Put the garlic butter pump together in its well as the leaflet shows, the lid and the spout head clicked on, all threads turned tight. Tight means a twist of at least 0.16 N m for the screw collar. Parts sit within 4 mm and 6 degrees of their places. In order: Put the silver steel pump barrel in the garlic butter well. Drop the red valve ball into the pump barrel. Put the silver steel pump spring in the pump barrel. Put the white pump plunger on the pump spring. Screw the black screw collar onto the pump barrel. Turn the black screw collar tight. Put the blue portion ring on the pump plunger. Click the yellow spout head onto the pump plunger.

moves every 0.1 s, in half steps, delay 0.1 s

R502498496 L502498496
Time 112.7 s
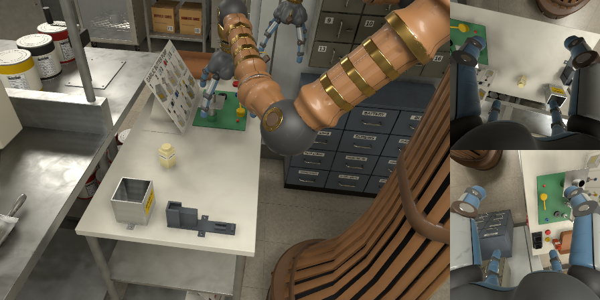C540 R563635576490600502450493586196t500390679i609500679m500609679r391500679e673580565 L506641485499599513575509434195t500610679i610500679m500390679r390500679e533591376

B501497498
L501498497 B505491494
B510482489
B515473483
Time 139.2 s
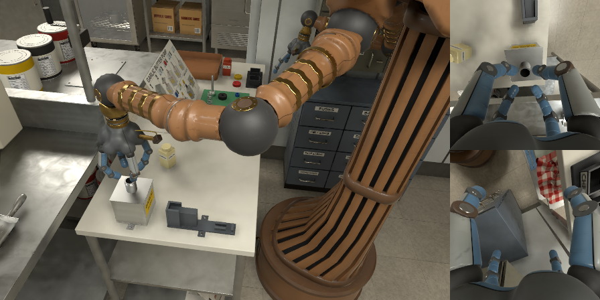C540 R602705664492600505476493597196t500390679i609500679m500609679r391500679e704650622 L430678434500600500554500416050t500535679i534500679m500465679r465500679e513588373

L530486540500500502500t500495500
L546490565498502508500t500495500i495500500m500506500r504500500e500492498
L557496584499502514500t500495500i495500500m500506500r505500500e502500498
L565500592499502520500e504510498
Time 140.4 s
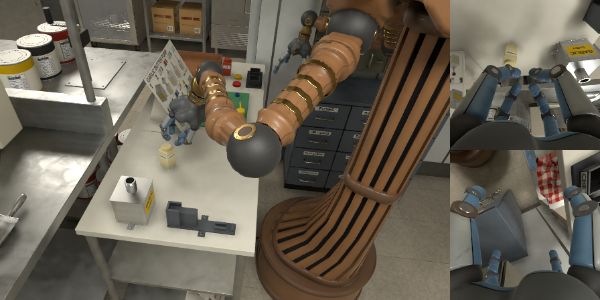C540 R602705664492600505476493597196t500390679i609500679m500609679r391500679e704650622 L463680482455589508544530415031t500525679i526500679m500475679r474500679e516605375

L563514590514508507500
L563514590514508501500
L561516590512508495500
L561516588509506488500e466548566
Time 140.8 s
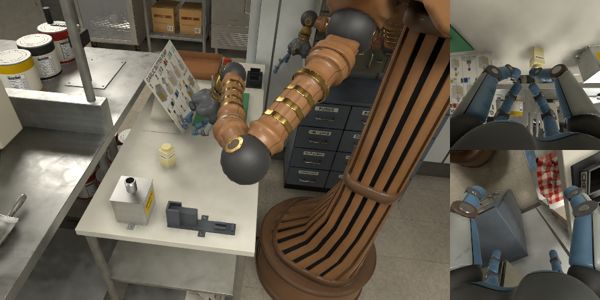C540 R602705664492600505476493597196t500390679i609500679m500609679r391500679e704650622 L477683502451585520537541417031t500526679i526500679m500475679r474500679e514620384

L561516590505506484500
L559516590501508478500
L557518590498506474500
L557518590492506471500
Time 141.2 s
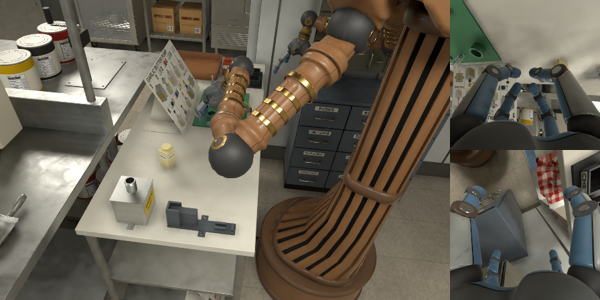C540 R602705664492600505476493597196t500390679i609500679m500609679r391500679e704650622 L490687522462589525538539416031t500526679i526500679m500475679r474500679e506631401

L557520592486506469500e448530631
L557520590482504471500e454524640
L557522588480502473500e466522642
L557526588481502477500e478520639
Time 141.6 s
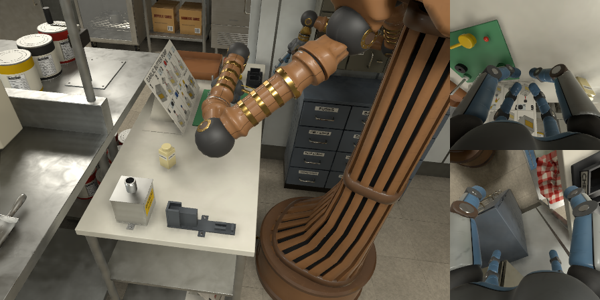C540 R602705664492600505476493597196t500390679i609500679m500609679r391500679e704650622 L504692541484597516542521412032t500526679i526500679m500475679r474500679e496638429

L557530588483502481500e490518634
L555534583487502487500e501516620
L552538577492502494500e508516603
L539540556496502498500
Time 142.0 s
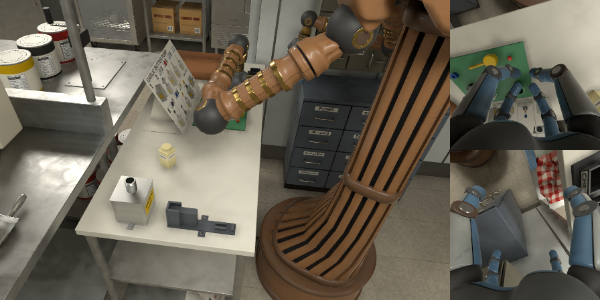C540 R602705664492600505476493597196t500390679i609500679m500609679r391500679e704649622 L517699560499600501543502410032t500526679i526500679m500475679r474500679e494642458

L524542535
L511540515
L504532500
L500518498
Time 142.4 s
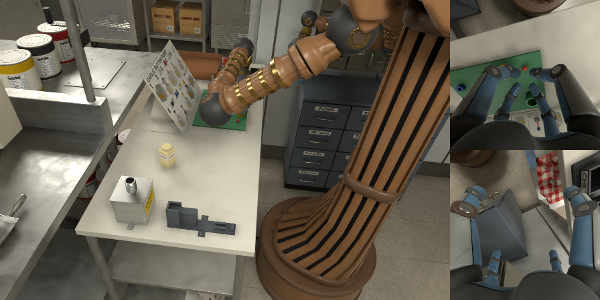C540 R602705664491600505476493597196t500390679i609500679m500609679r391500679e704650622 L523708569500600498542499409032t500526679i526500679m500475679r474500679e497645470

hold
hold
hold
hold
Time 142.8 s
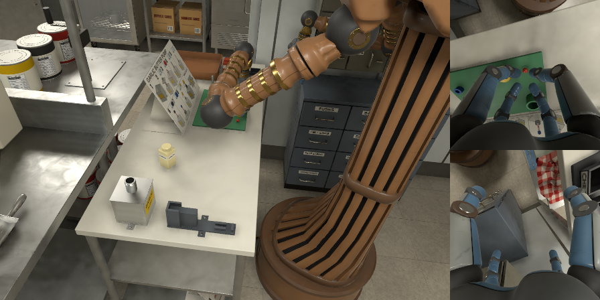C540 R602705664491600505476493597196t500390679i609500679m500609679r391500679e704650622 L523710570500600499542500409032t500526679i526500679m500475679r474500679e498646469

hold
hold
L498500496
L498500494
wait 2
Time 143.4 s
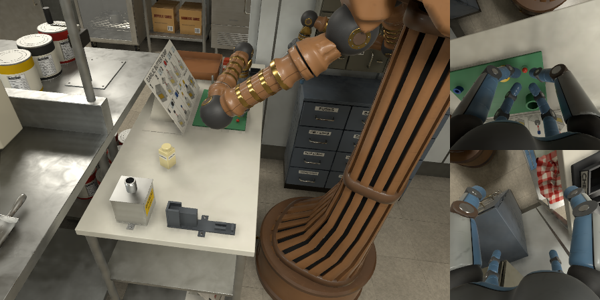C540 R602705664491600505476493597196t500390679i609500679m500609679r391500679e704650622 L523710569500600500542500409032t500526679i526500679m500475679r474500679e498646468

hold
L498520496500500498500
L496542496
L498548496e508510494
L500544496502500500500
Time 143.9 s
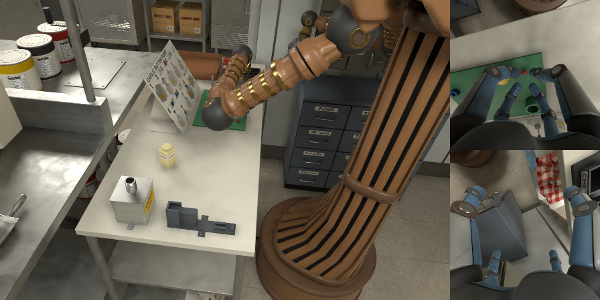C540 R602705664491600505476493597196t500390679i609500679m500609679r391500679e704650622 L523715569501600499542499409032t500526679i526500679m500475679r474500679e499648468

L500534496
L500524498
L500512498
hold
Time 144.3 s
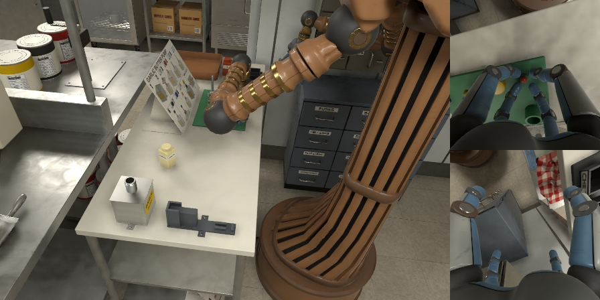C540 R602705664491600505476493597196t500390679i609500679m500609679r391500679e704650622 L522723569501600500542500409031t500526679i525500679m500475679r474500679e501650467

Lm501499500
hold
Lm501498500
hold
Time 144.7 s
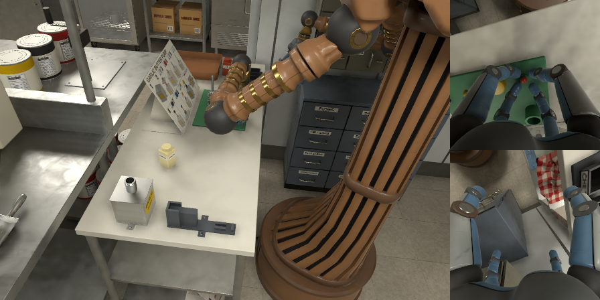C540 R602705664491600505476493597196t500390679i609500679m500609679r391500679e704650622 L522723569501600500542500409031t500526679i525500679m500475679r474500679e501650467

Li501501500
Lm500500501r501501500
Lt500497500i497501500m500502500r502500500
L502502498t500495500i495500500m500504500r504500500
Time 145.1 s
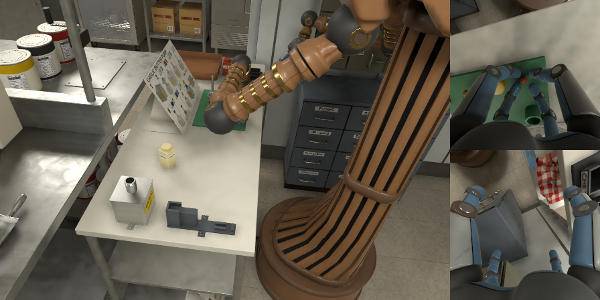C540 R602705664491600505476493597196t500390679i609500679m500609679r391500679e704650622 L522723569501600500542500409032t500526679i526500679m500474679r474500679e501650467

L502500498m500505500r505500500
Lt500494500i495500500r505500500
Lt500494500i495500500m500505500r505500500
Lt500495500i495500500m500505500r505500500
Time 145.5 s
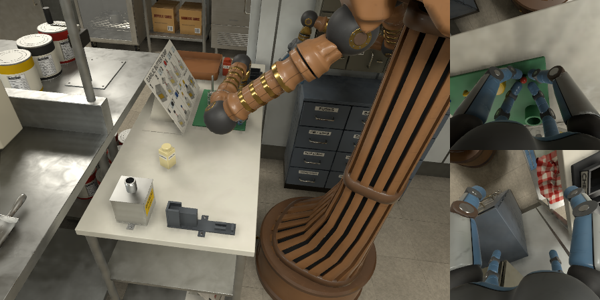C540 R602705664491600505476493597196t500390679i609500679m500609679r391500679e704650622 L522723569501600500542500409024t500522679i521500679m500478679r478500679e501650467

L500502498t500493499i495500500m500505500r505500500
Lt500493499i494500500m500505500r505500500
Lt500493499i499500500m500501500r505500500
Lt500499500r506500500
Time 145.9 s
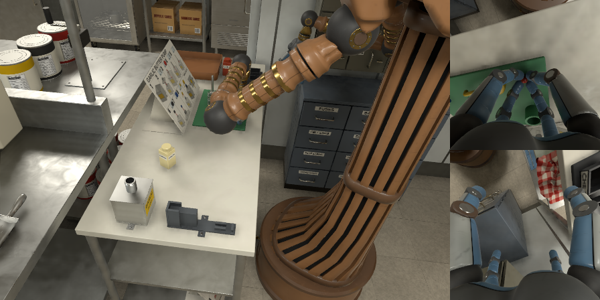C540 R602705664491600505476493597196t500390679i609500679m500609679r391500679e704650622 L523723569501600500542500409013t500515679i516501680m500482679r484500679e501650467

Lt500496497i493499496m500506496r506500496
Lt500493495i486499493m500513493r510500493
Lt500489494i481499490m499517491r513500491
Lt500490495i483500491r514500492
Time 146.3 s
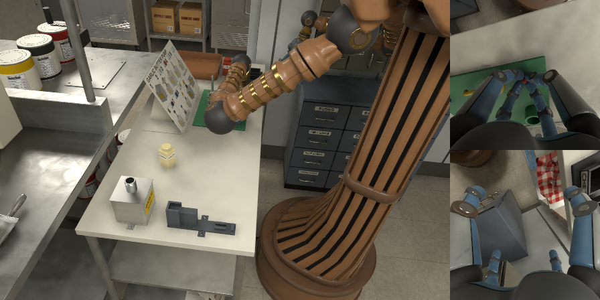C540 R602705664491600505476493597196t500390679i609500679m500609679r391500679e704650622 L523723569501600500542500409011t500514679i516500679m500483679r486500679e501650467

Lm501515492
L498498496
L498480494
L495456490
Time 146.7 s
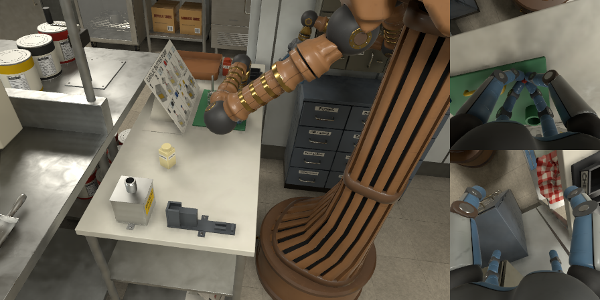C540 R602705664491600505476493597196t500390679i609500679m500609679r391500679e704650622 L523723569501600500542500409010t500513679i515501679m500484679r486500678e501650466

L480442469502500502500e480478469
L465440444506500504500e478474437
L454444423510500509500e483476407
L451448415513500513500e493478389
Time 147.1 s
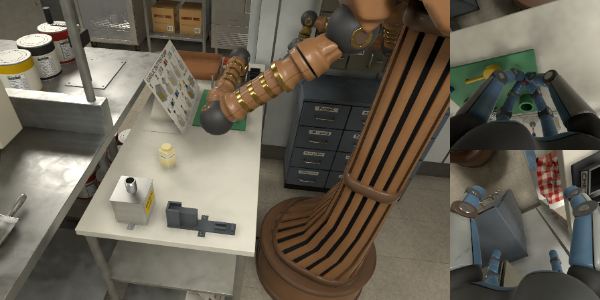C540 R602706664491600505476493597196t500390679i609500679m500609679r391500679e704650622 L518712563499600503542503409010t500513679i515501679m500484679r486500678e497646459

L449454411517500517500e503474378
L447460411519500521500e514472369
L447464411520500527500e522468369
L447464411518498531500
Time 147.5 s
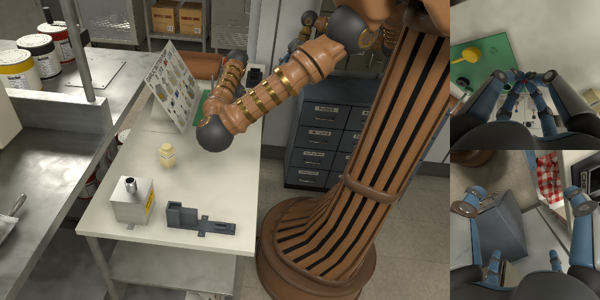C540 R602705664491600505476493597196t500390679i609500679m500609679r391500679e704649622 L506702545486598516540520411010t500513679i515501679m500484679r486500678e498641431

L447466411514498531500
L447468411508498529500
L447468411502498526500
L445468411499496522500
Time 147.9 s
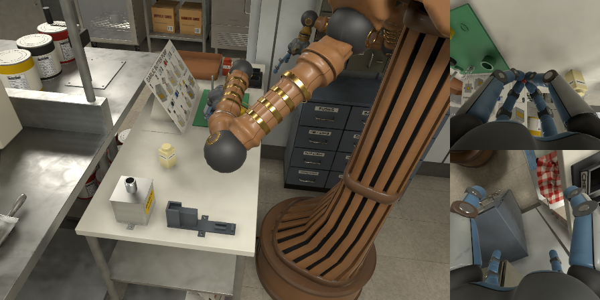C540 R602705664491600505476493597196t500390679i609500679m500609679r391500679e704650622 L493694526465590527535539415010t500513679i515501679m500484679r486500678e505633404

L443470410493496516500e522440429
L445472411489496511500e516436441
L443472410487496509500e513434447
L443472412488494505500e513436451
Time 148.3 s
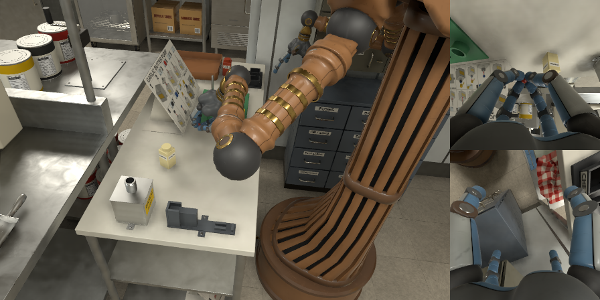C540 R602705664491600505476493597196t500390679i609500679m500609679r391500679e704650622 L480687507453585523531540414010t500513679i515501679m500484679r486500678e511620387

L443472412486494501500e511432457
L443474412484496495500e506424462
L441474412485498487500i483499490m502515491r513499492e502416468
L439476410485498481500e500412474
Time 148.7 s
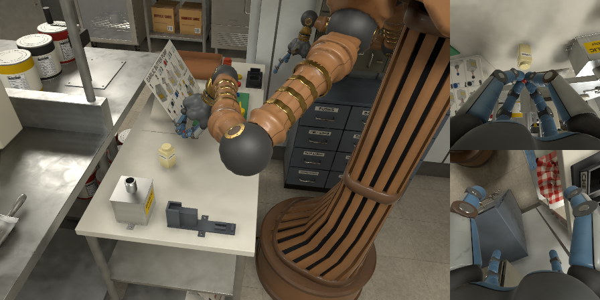C540 R602705664491600505476493597196t500390679i609500679m500609679r391500679e704650622 L467682488451586512534532411010t500513679i515501679m500484679r486500678e513604377

L439478410488498473500e495412486
L439478412490498467500e490416493
L439478412492498465500
L439480412494498466500
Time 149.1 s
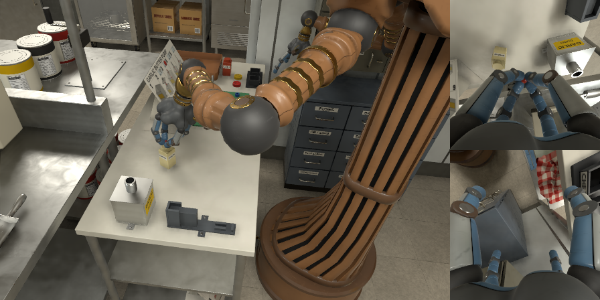C540 R602705664492600505476493597196t500390679i609500679m500609679r391500679e704650622 L453677468468595503539516409009t500513679i515501679m500484679r486500678e513586372

L439482410496500468500
L439486410500500472500
L441494410501500478500e490488507
Re498500502 L447502415501500486500
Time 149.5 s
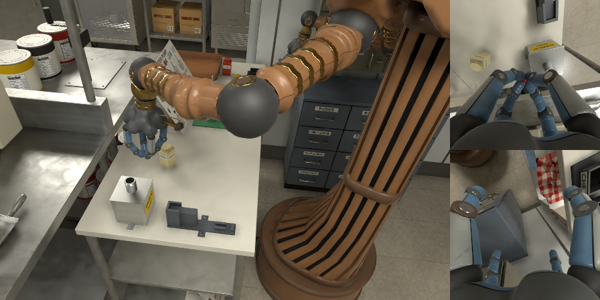C540 R602705664492600505476493597196t500390679i609500679m500609679r391500679e704650622 L440674449492600500542503409009t500513679i515501679m500484679r486500678e512578373

L458512431498500492500
L471522450
L487536475
L496536492
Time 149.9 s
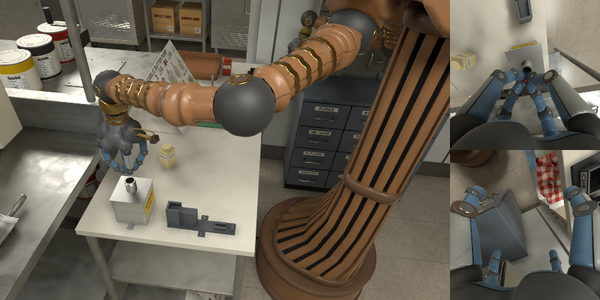C540 R602705664492600505476493597196t500390679i609500679m500609679r391500679e704650622 L430677434500600500542500409009t500513679i515501679m500484679r486500678e510578374

L502534500
L504530500
L504516500
hold
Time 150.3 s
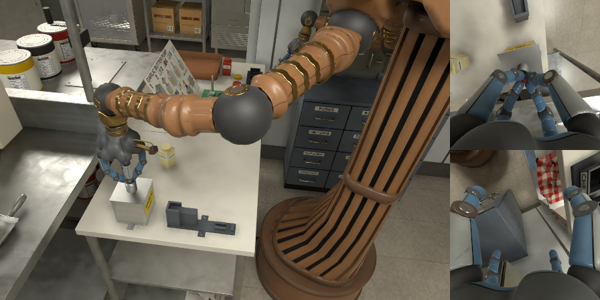C540 R602705664492600505476493597196t500390679i609500679m500609679r391500679e704650622 L429685433500600500542500409009t500513679i515501679m500484679r486500678e510584375

hold
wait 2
L504498502
L504498504
hold
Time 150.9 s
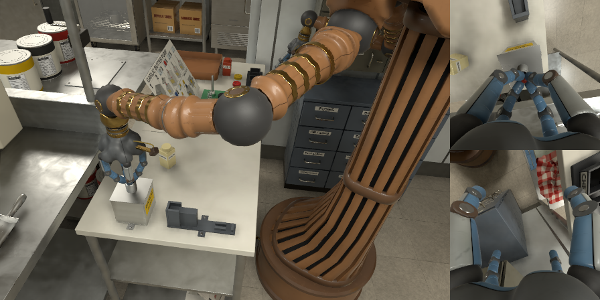C540 R602705664492600505476493597196t500390679i609500679m500609679r391500679e704650622 L429685433500600500542500409009t500513679i515501679m500484679r486500678e510584375

hold
hold
Lt501495497i490499495m501508496r507500496
Lt500499500i499500500m500501500r501500500
L502496500t500501500i501500500m500499500r499500500
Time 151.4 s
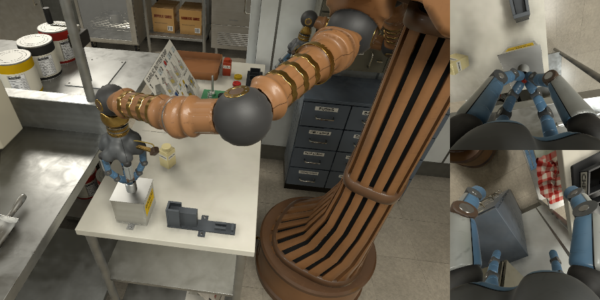C540 R602705664492600505476493597196t500390679i609500679m500609679r391500679e704650622 L429685433500600500542500409010t500513679i515501679m500483679r485500678e510584375

Lt500502500i502500500m500499500r499500500
Lt500502499i502500499m500498499r498500499
Lt500503499i502500499m500498499r497500499
Lt500508500i507500500m500492500r492500500
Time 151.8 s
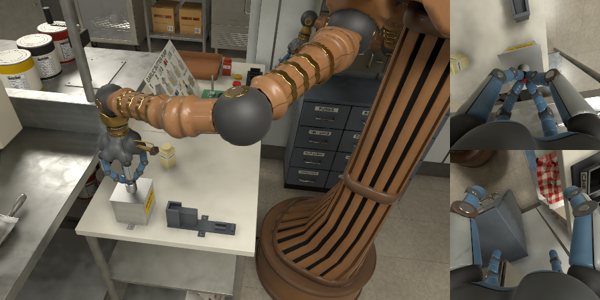C540 R602705664492600505476493597196t500390679i609500679m500609679r391500679e704650622 L429685433500600500542500409015t500516679i518501679m500481679r484500678e510584375

Lt500511500i509500500m500491500r490500500
Lm500493501r492500501
Lm500497500
Li502499500
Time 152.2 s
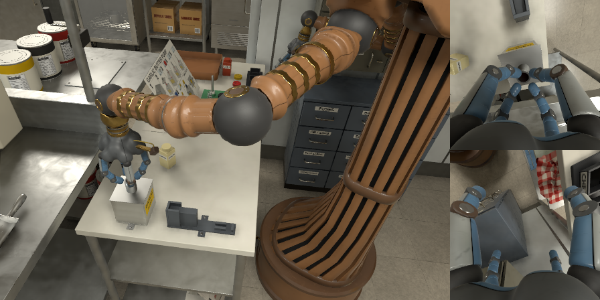C540 R602705664492600505476493597196t500390679i609500679m500609679r391500679e704650622 L429685433500600500542500409033t500526678i525501679m500473679r474500678e510584375

hold
hold
L506476508t500502500i503500500m500498500r497500500
L511456523t500504500i504500500m500496500r495500500
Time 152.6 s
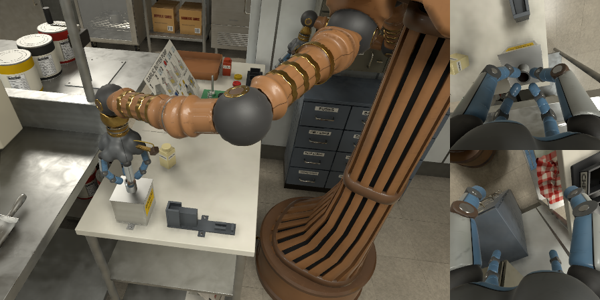C540 R602705664492600505476493597196t500390679i609500679m500609679r391500679e704650622 L429685434500600500542500409034t500527678i527500679m500473679r474500679e510584375

L521456553500500506500e494474504
L531466584499500510500e487478509
L538476600499500518500e485484511
L540486605501500524500e487500511
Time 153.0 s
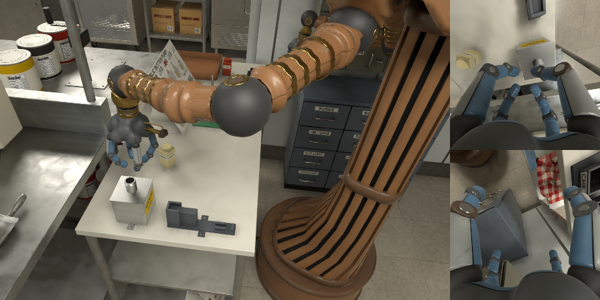C540 R602705664492600505476493597196t500390679i609500679m500609679r391500679e704649622 L434676447494600499542502409041t500531678i530500679m500470679r469500679e509579375

L540490603502500530500e492510508
L540494601506500534500e491522510
L542498597508502535500e494536508
L540498597512502535500e491550515
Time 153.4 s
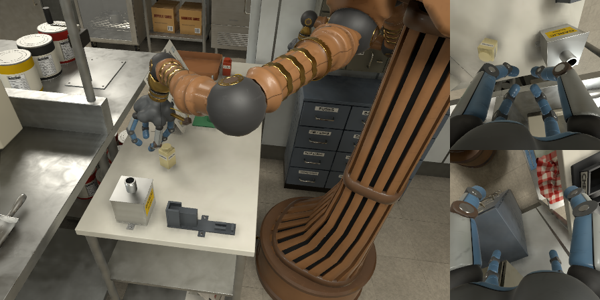C540 R602705664492600505476493597196t500390679i609500679m500609679r391500679e704650622 L442675469471596502540514409042t500531678i530500679m500469679r469500679e507580377

L538500600514502533500e489564519
L540504603516504529500e484572531
L540504603517504521500e482574537
L538504602517504515500e477568543
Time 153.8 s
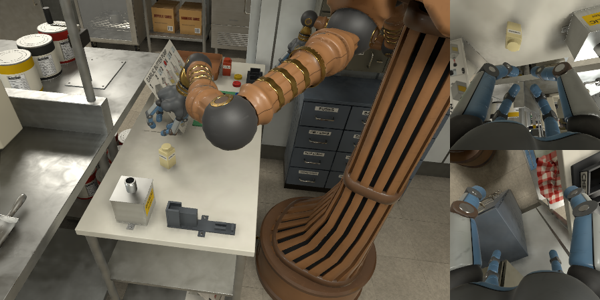C540 R602705664492600505476493597196t500390679i609500679m500609679r391500679e704650622 L450675492450586512533532411042t500531678i531500679m500469679r469500679e505593382

L536506602516504507500e471560554
L538508602514504501500e466554562
L536506602514504497500e466550566
L536508602514504497500e468548568
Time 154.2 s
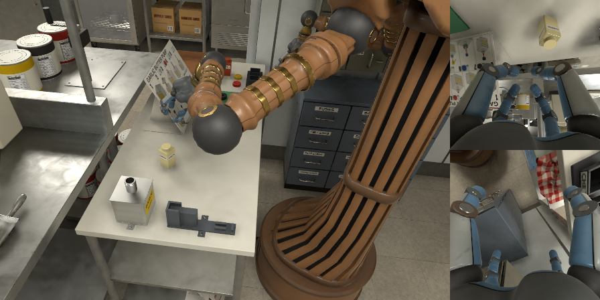C540 R602705664492600505476493597196t500390679i609500679m500609679r391500679e704649622 L458676515448582523530543415042t500531678i531500679m500469679r469500679e499606393

L536508602512504495500
L536508602510506493500
L536510602507506488500
L536510602503504482500e462522596
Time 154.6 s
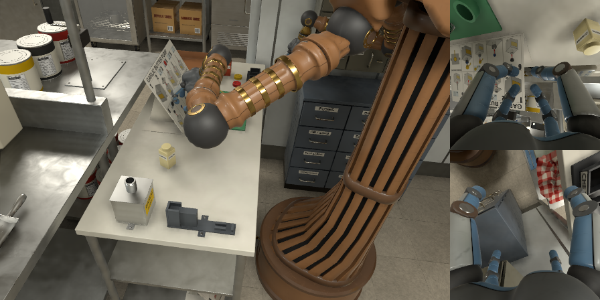C540 R602705664492600505476493597196t500390679i609500679m500609679r391500679e704650622 L466679538453583531530548417042t500531678i531500679m500469679r469500679e492616410

L534510602497502478500e457508610
L532512602492502473500e459502622
L530512600486502471500e462494630
L530512596482502469500e470490636
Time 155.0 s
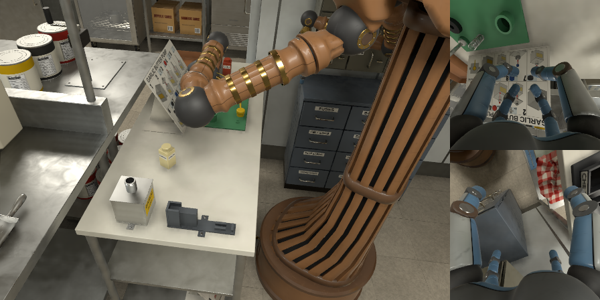C540 R602705664492600505476493597196t500390679i609500679m500609679r391500679e704650622 L474682560469591527536538415042t500531678i531500679m500469679r469500679e484619434

L530514596480502471500e479488645
L530516596478502473500e489486650
L532518598479500477500e503488652
L534522600481500481500e515492647
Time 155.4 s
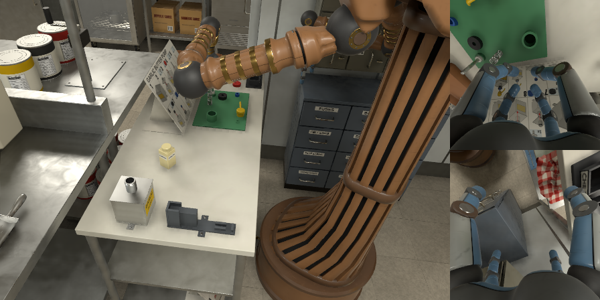C540 R602705664492600505476493597196t500390679i609500679m500609679r391500679e704650622 L482686581490599511541514410042t500531678i531500679m500469679r469500679e479616465

L532528594485500487500e526496636
L529534586490500491500e531500616
L522538563
L514540539500500500500
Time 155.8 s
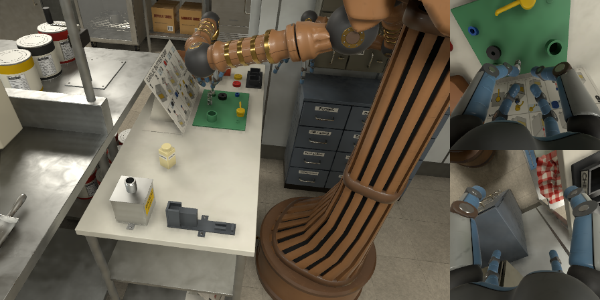C540 R602706664492600505476493597196t500390679i609500679m500609679r391500679e704650622 L489693602500600499542499409042t500531678i531500679m500469679r469500679e485615495

L505536514
L500530500
L500518496
hold
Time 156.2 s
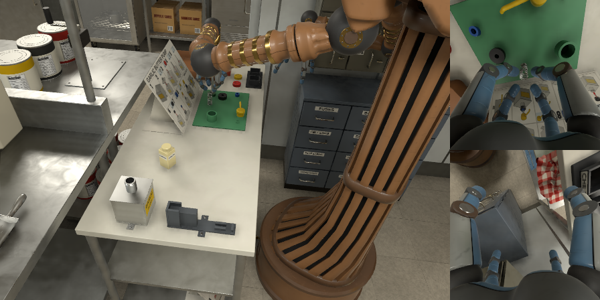C540 R602705664492600505476493597196t500390679i609500679m500609679r391500679e704650622 L490700605500600499542499409042t500531678i531500679m500469679r469500679e489618501

hold
hold
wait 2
L498498494
hold
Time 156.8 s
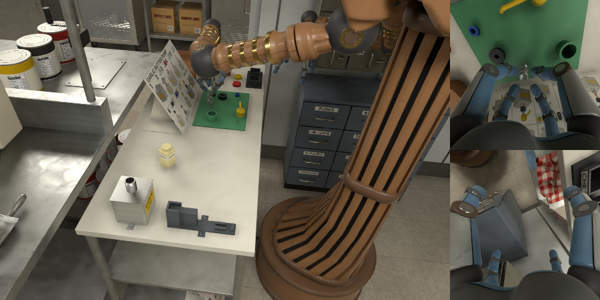C540 R602705664491600505476493597196t500390679i609500679m500609679r391500679e704650622 L490701605500600500542500409042t500531678i531500679m500469679r469500679e489619501

hold
hold
L492514502
L484530507
L488538503
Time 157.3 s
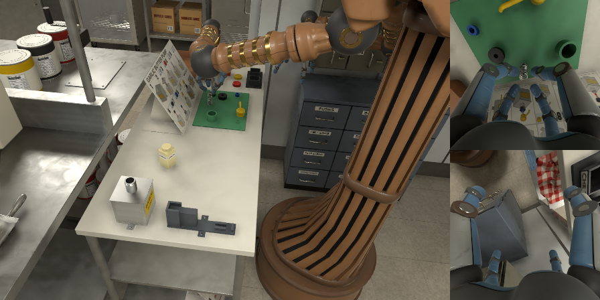C540 R602705664491600505476493597196t500390679i609500679m500609679r391500679e704650622 L489702605500600500542500409042t500531678i531500679m500469679r469500679e489619501

L496536500e510510509
L500530496e508508506
L500522496
L502512498
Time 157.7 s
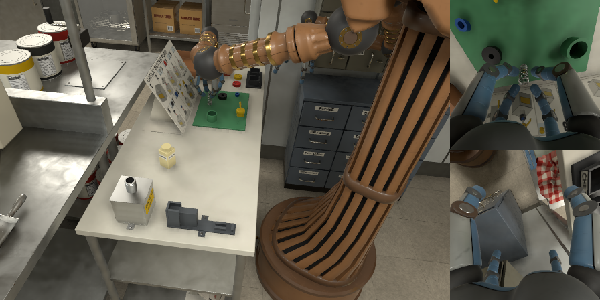C540 R602705664492600505476493597196t500390679i609500679m500609679r391500679e704650622 L488710606500600500542499409042t500531678i531500679m500469679r469500679e491621503

hold
hold
hold
L502498498t500496500i495500500m500504500r505500500
L504498500
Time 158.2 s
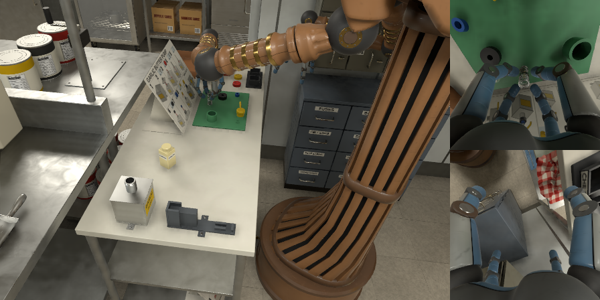C540 R602705664491600505476493597196t500390679i609500679m500609679r391500679e704650622 L488712606500600500542500409042t500531678i531500679m500469679r469500679e492622503

Li495500500m500504500r505500500
Lt500496500i495500500m500505500r505500500
L500498498t500496500i495500500r505500500
Li495500500m500505500r505500500
